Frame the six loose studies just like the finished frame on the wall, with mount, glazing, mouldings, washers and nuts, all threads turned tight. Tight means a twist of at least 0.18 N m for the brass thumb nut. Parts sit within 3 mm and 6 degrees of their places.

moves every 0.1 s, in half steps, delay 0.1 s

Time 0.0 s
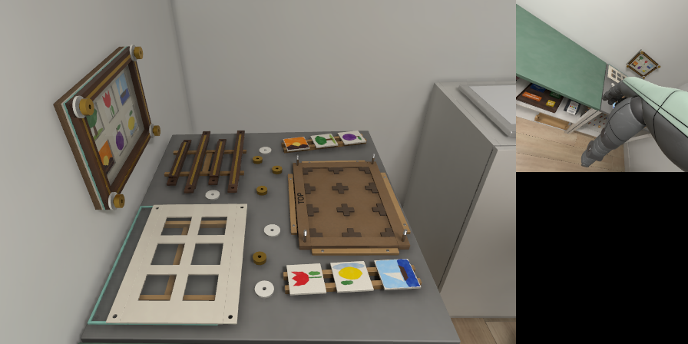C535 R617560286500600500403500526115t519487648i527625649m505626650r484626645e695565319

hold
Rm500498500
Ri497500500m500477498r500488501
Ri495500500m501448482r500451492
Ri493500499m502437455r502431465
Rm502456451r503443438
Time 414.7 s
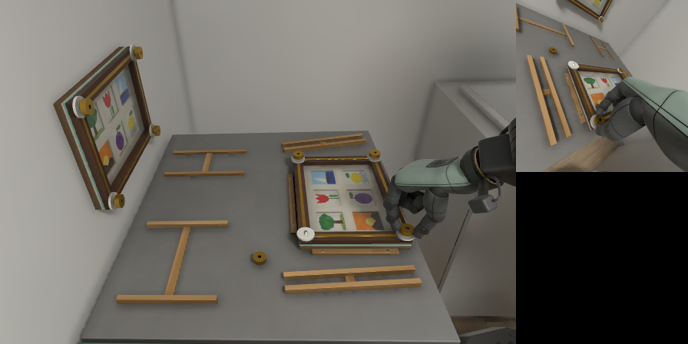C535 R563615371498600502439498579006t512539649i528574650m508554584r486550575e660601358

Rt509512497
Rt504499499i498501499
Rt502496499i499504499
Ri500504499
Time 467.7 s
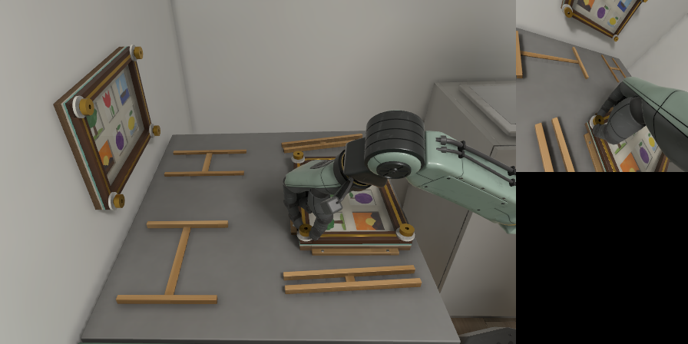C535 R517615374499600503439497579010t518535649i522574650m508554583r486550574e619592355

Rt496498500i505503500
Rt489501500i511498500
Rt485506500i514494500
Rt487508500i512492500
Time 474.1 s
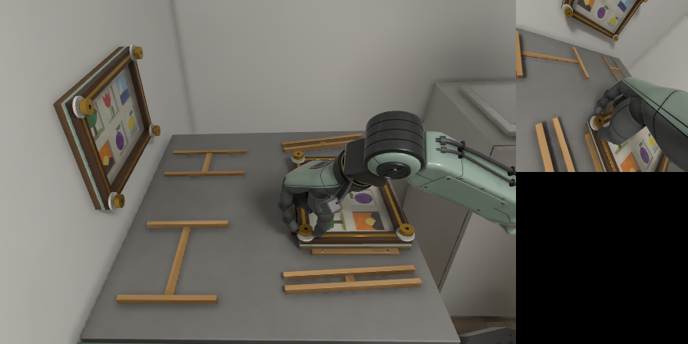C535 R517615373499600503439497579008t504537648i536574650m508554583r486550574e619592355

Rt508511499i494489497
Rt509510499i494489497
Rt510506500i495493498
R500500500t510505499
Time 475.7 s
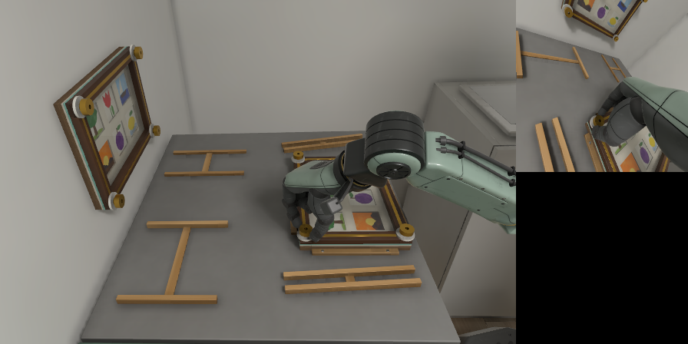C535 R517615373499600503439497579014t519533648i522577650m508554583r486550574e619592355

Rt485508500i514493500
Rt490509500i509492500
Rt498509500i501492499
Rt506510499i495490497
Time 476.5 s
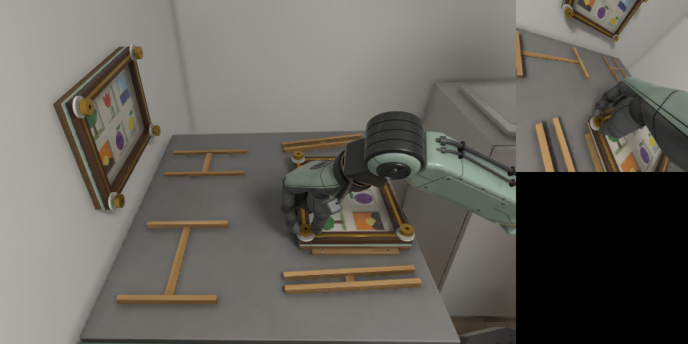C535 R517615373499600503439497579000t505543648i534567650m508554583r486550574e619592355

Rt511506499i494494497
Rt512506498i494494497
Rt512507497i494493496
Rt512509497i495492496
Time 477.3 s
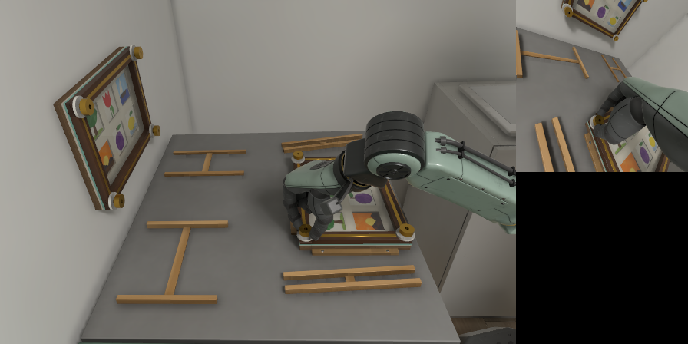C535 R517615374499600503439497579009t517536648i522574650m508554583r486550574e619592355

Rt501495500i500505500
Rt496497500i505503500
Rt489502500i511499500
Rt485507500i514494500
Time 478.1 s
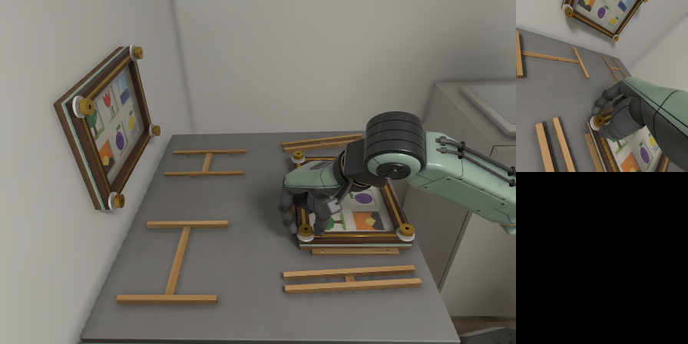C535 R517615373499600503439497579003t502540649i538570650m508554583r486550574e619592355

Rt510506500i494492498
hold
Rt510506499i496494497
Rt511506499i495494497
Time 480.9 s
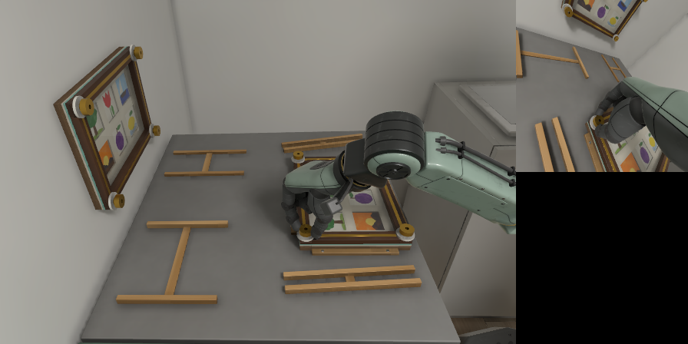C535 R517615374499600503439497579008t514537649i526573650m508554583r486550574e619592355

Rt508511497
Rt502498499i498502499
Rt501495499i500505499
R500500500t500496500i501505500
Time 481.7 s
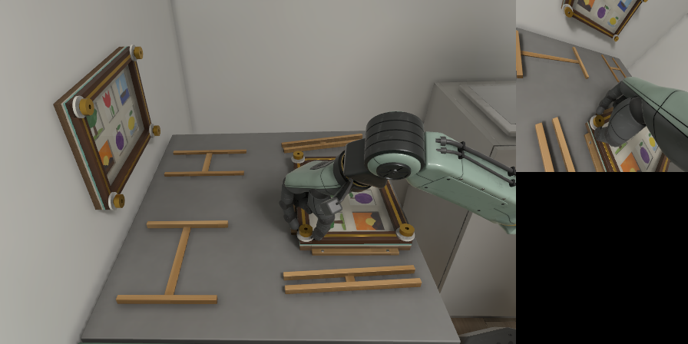C535 R517615373499600503439497579013t510533648i531576650m508554583r486550574e619592355

Rt497509500i503492499
Rt505510499i497490498
Rt509511499i494489497
Rt510506500i495493498
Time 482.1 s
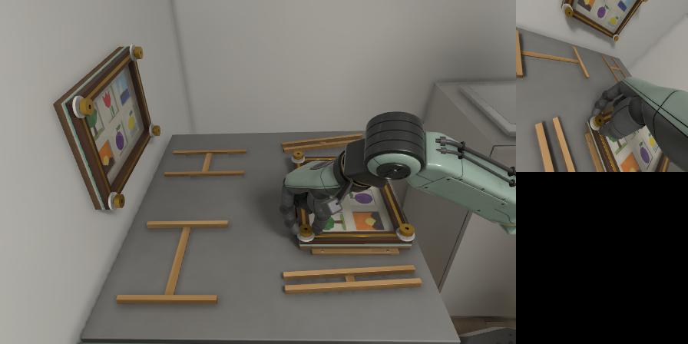C535 R517615373499600503439497579000t505543648i536566649m508554583r486550574e619592355

Ri495494498
Rt510505499
Rt511506498i495494497
Rt512506498i494494497
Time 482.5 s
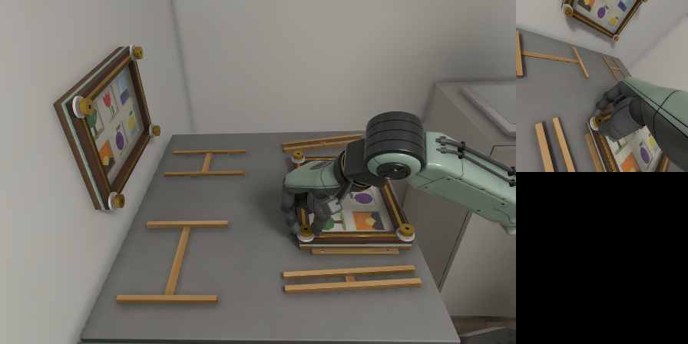C535 R517615373498600503439497579000t507542648i533568650m508554583r486550574e619592355

Rt512507498i493494497
Rt513508498i494493497
Rt513509497i495492496
Ri496491497
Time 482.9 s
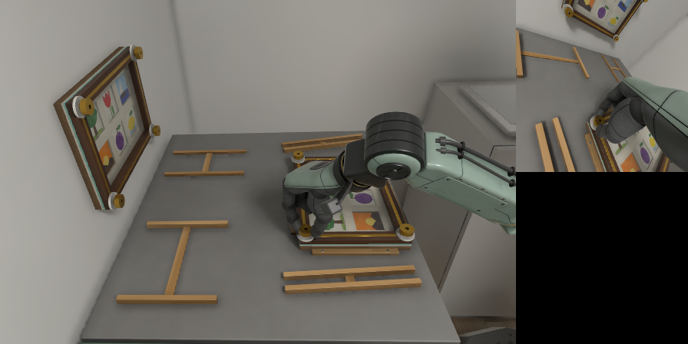C535 R517615373498600503439497579007t512538648i526572650m508554583r486550574e619592355

Rt508510497i498491497
Rt506504499i499497499
Rt505496500i499504500
Rt505495500i499506500
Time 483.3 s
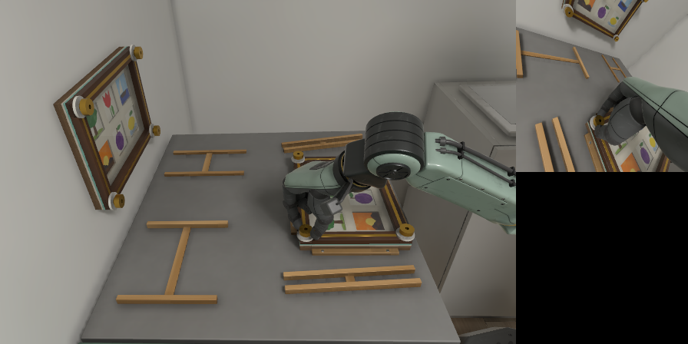C535 R517615374499600503438497579009t515536648i522574650m508554583r486550574e619592355

hold
hold
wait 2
Rm500500501
R500500500t500500501i499501500m500498505r500498504
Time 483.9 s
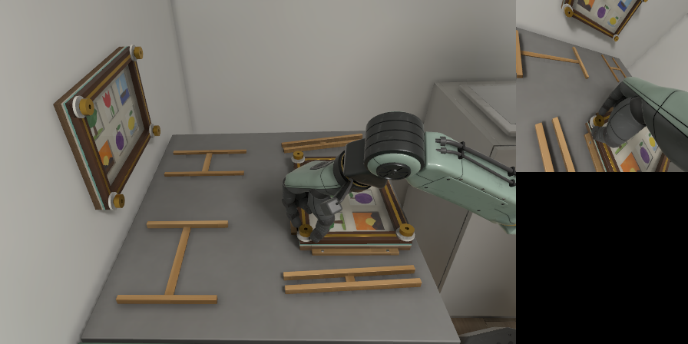C535 R517615373499600503439497579016t519531648i521579650m508554583r486550574e619592355

Rr500499505
R500498500m499499504r500499505
R500488500m499500503
R500476500
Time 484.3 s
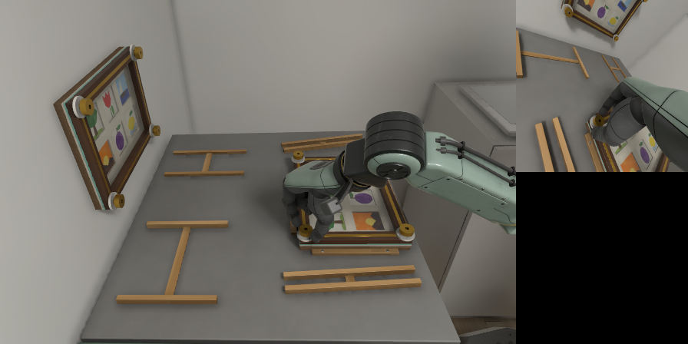C535 R517615373499600503439497579016t519531649i520580650m508552588r486549579e619592355

R500472500
R500472500
R500482500
R500494500
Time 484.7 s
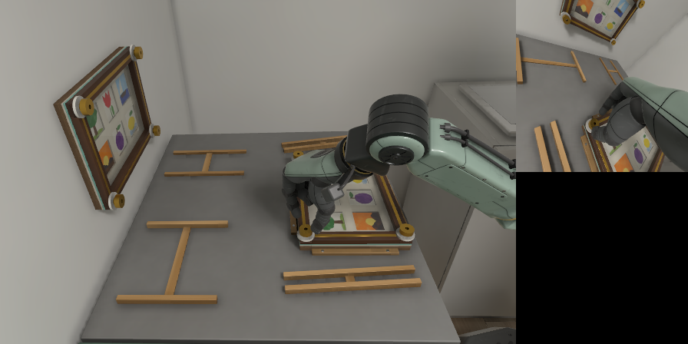C535 R517609373498600503439497579016t519531649i520580650m508552590r486549580e617591355

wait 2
Ri500502501
Rt500491502i500510502m500499509
Rt500476503i502520503m499513537
Rt501468501i506527502m498548555
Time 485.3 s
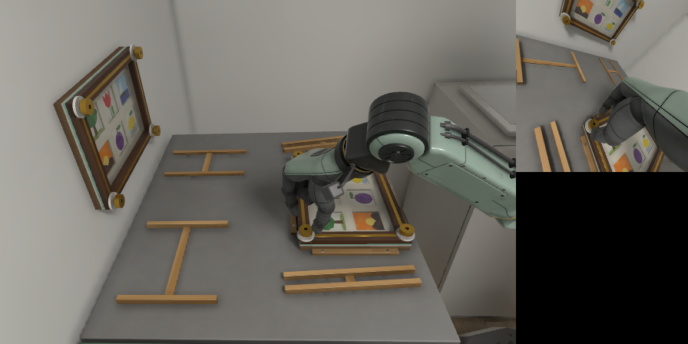C535 R517609373499600503439497579020t519529649i520585651m508551592r486549580e616591355

Rt501470497i506528498m499563544
Rt500479496i507522496m502550519
Rt500488497i505513497m502525503
Rm502515500
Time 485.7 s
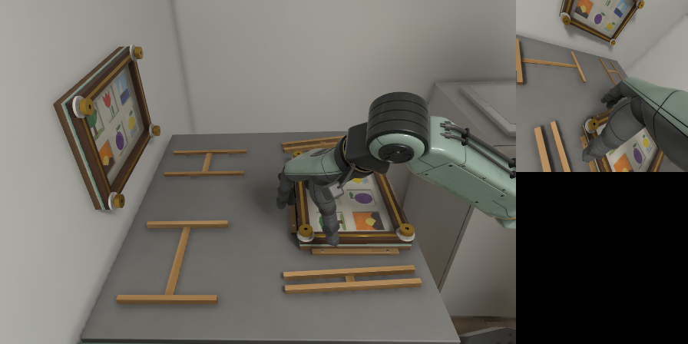C535 R517609373499600503439497579108t519490648i528620651m507614650r486549580e616591355

hold
Rt500501500i501500500m500499500
Rt500504501i501496500m500492500
R500498500500496500500t500507501i500493500m500489500
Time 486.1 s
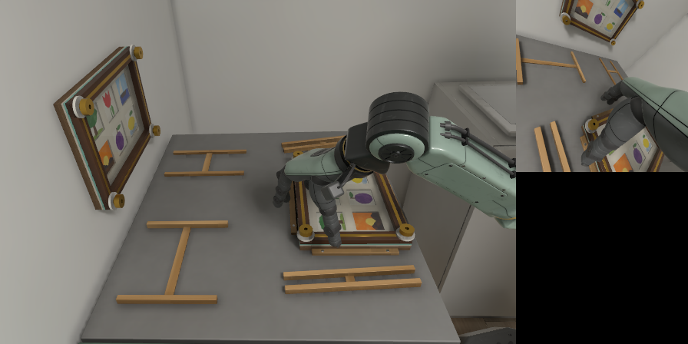C535 R517609373499600503439497579115t520488648i531622650m508622650r486549580e616591355

R500496500500490500500t500509501i500492499m500489500
R502496501500486500500t500510500i500494498m500489500
R500496500500482500500t500510500i500494499m500489500
R500494500500478500500t500510500i500493500m500490500
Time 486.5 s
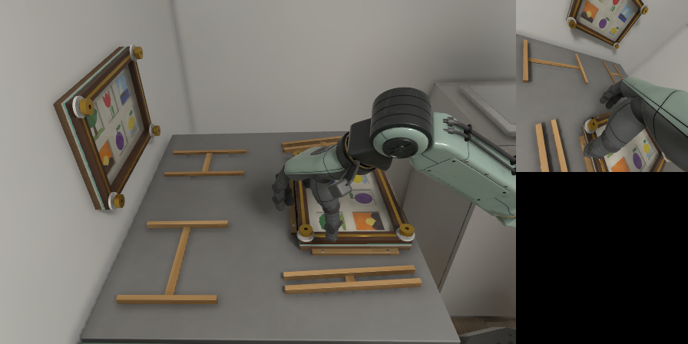C535 R517608373498600503432497574090t520500649i531611650m508607650r486549580e617591356

R500492500499474502500t500511500i500491500m500490500
R500492500497472501500t500511500i500490500m500490500
R500494500498472499500t500510500i500489500m500489500
R500496500500472500500t500510500i500489500m500489500
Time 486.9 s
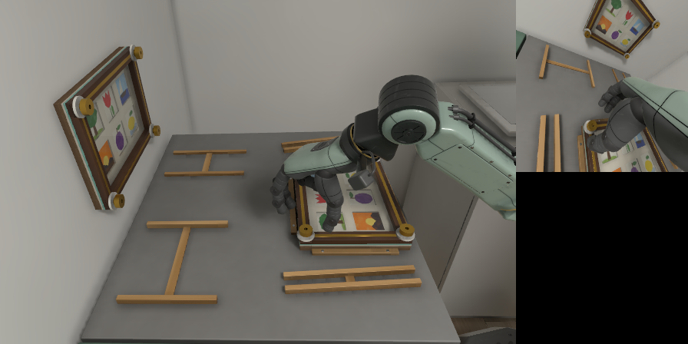C535 R517606373498600502419497558064t520513649i531599650m508594650r486549580e620592358

R501498498500470500500t500510500i500489500m500495500
R500500500500470500500t500509500i500489500m500495500
R500500500499472502500t500509500i500495500m500496500
R500500500499472502500t500503500i500496500
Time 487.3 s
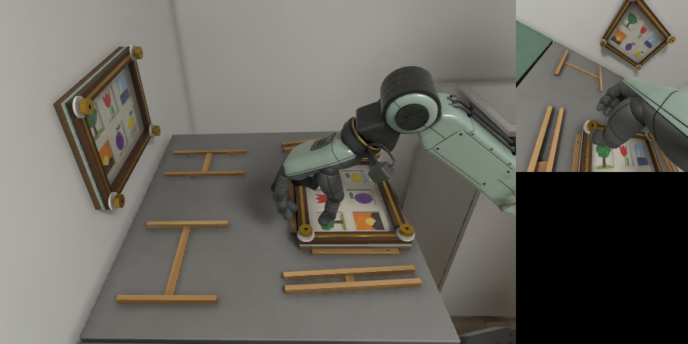C535 R517606373498600501408497538041t520525649i531585650m508585650r486549580e621593360

R500502500500472500500t500500499i500499500m500499500
R500504500500472500500t500503499i500496499m500497499r500500499
R500506500500470500500t500502500i500499500m500499500r500499500
R500508500498470499500t500502500i500499500m500499500r500500499
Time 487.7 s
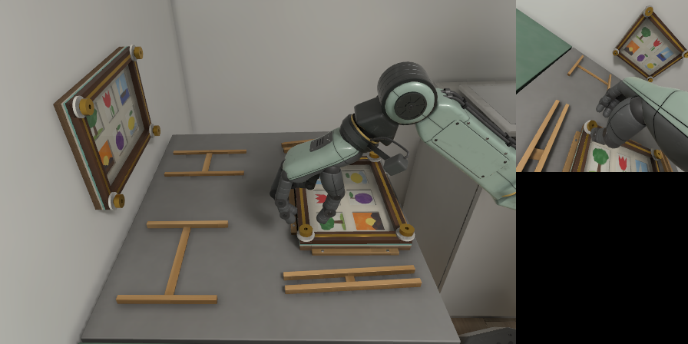C535 R516607373497600501402497517034t520529648i531582649m508581649r486549579e622593362

R500510500498472499500t500505499i500498500m500498499r500500497
R500512500500476500500t499500500i500501500m500501500r500500501
R500510500499478502500i500501500r500500501
R500508500499482502500t500498501r500500502
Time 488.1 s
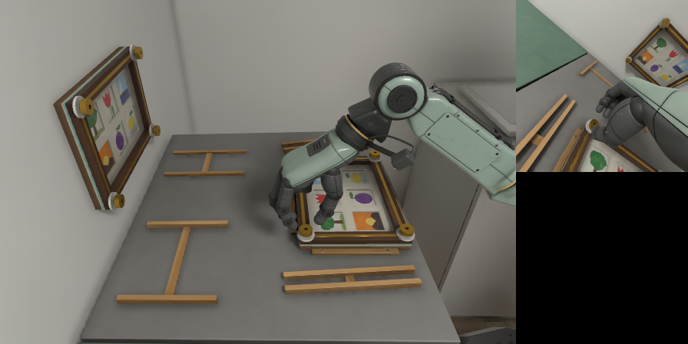C535 R516609373498600500400498496031t519531648i531582650m508581649r486548579e622593365

R500506500500488500500
R500504500500492500500
R500502500
hold
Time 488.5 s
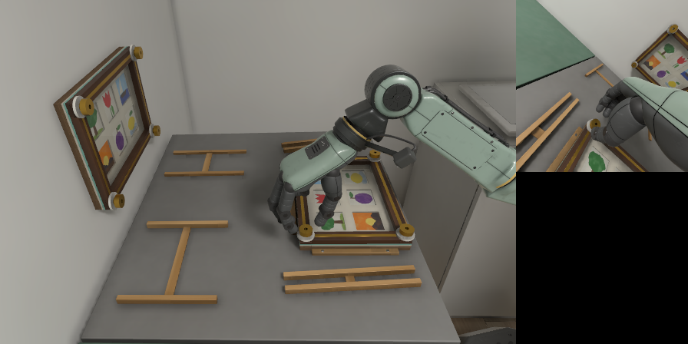C535 R516610373497600500401497487033t519530649i531582650m508582650r486548580e622593366

hold
R500506500
R500512500
R502518501500498500500
R502522501
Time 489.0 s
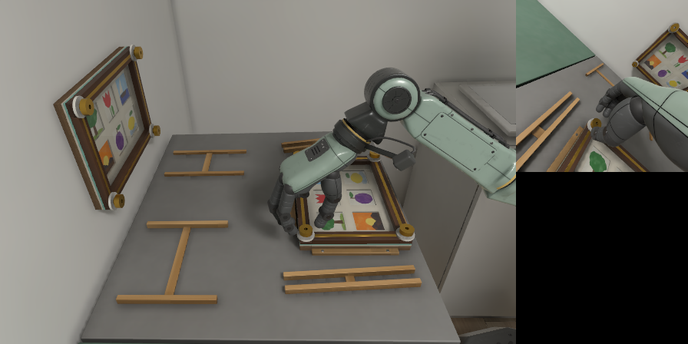C535 R516612373497600500401497487033t520530649i531582650m508582650r486548580e623593366

R502518501
R500510500
R500504500
hold
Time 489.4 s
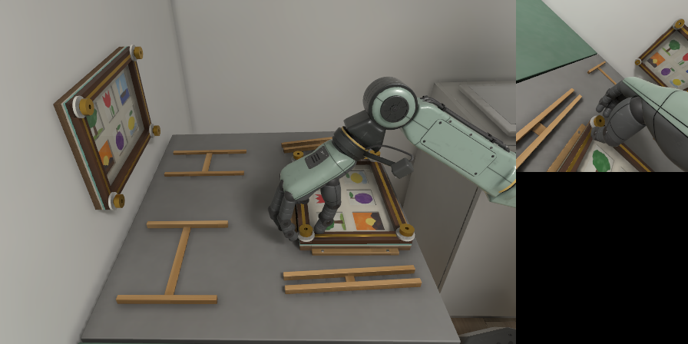C535 R517615373497600500401497487033t520530649i531582650m508582650r486548580e624594366

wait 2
Rt500504500i500497500m500497500
Rt500508500i500494500m500493500
Rt500511500i500491500m500491500
Rt500505500i500490500m500495500
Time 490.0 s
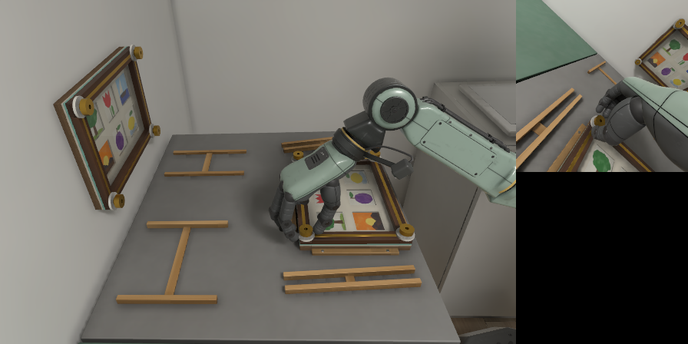C535 R517615373497600500401497487029t520532649i531581650m508580650r486548580e624594366

Rt500499499i500495500m500495500
Rt500504499i500501500m500499500
Rt501514497i499498499m500495498r500500498
Rt502526493i498492497m499491496r500500496
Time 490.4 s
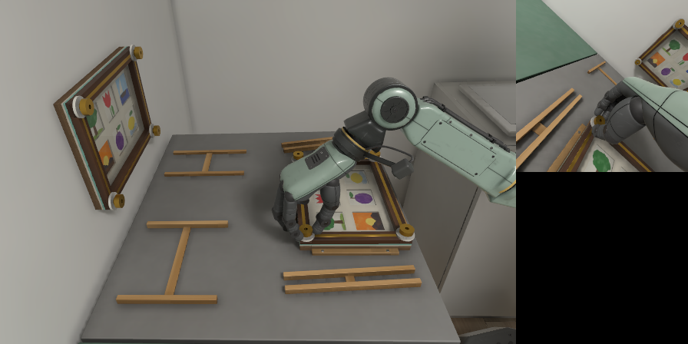C535 R517615373497600500401497487019t519535649i531572650m508573650r486548580e624594366

Rt503533488i498487495m499486493
Rt503530489r500500496
Ri499489496r500500497
Rt503528490r500500497
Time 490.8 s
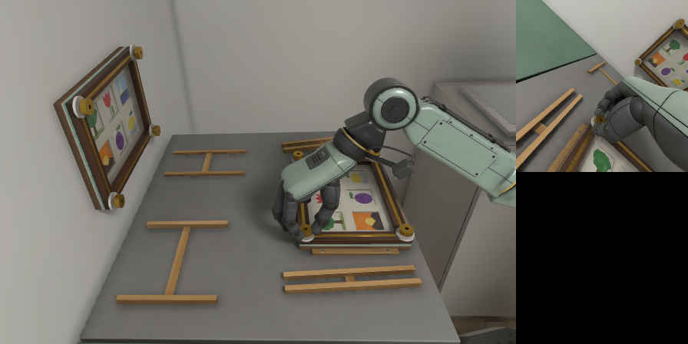C535 R517615373497600500401497487015t519538649i530571649m508575650r486548576e625594366

Rt503527491i498491497m499485494r500501497
Rt503526491m499486494r500501497
Rt503525491r500501497
R497500501498504499500t503524492i499492498r500501497
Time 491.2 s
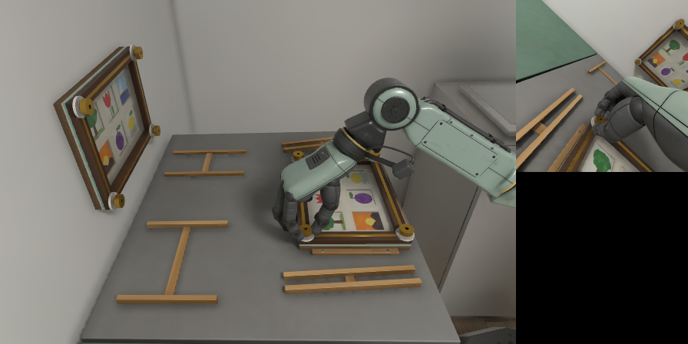C535 R517615373497600500401497486015t519538649i530571649m508575650r486549571e625594366

R497500501500512500500m500487494
R497500501501522498500r500501498
R500500500501534498500t504523492i499493497r500502499
R500500500500540500500t504522493
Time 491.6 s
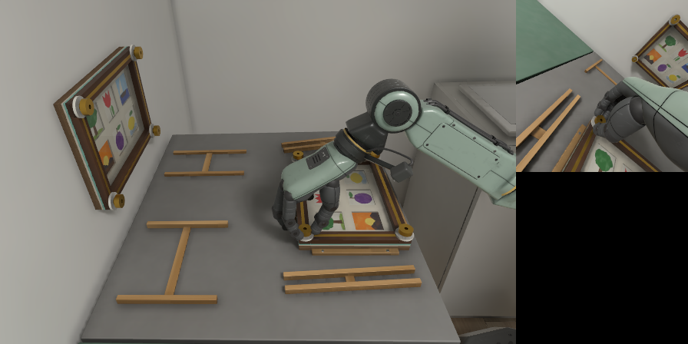C535 R517615373497600500400497495015t518538649i531570650m508575651r486550568e625594365

R499500502500544500500t506519494i499495498m499486494
R499500502501544498500t508521493i499494498m499485493
R500500500501544498500m498484493
R500498500500544500500t509521493i498493498
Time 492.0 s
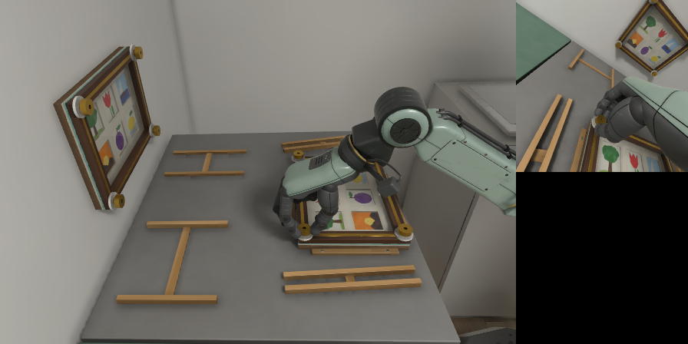C535 R516615373497600501404497527015t515539648i531570649m509576651r486552568e626595361

R500498500500544500500t509522493
R500498500501544498500
R500498500499544497500
R502500501499546497500
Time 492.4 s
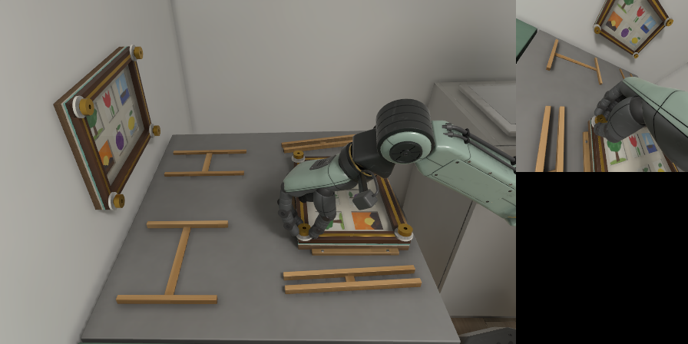C535 R516615373497600502418497557015t517539649i531571650m507575651r486552568e624594358

R502500501501546498500t508521493m500485493
R502498501501544498500
R502498501498542499500
R502498501498536499500
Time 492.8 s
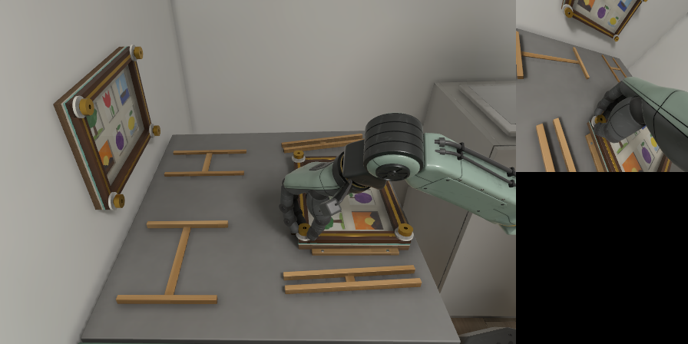C535 R516615373498600502442497582015t518539649i531571650m508576651r486552568e618592355

R502498501501526498500
R502498501501516498500
Rt508521494i498491497
hold
